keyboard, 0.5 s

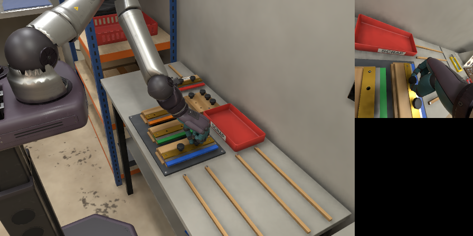R 66 652 725, 0 100 1, 99 0 -16, 8, tips 8 30 123, 17 62 125, 7 45 62, -10 43 56, -22 42 51. Base. Camera 1552, 0 61 79, 100 0 0

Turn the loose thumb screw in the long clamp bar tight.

> x8 thumb 1 0 0 index 0 1 1
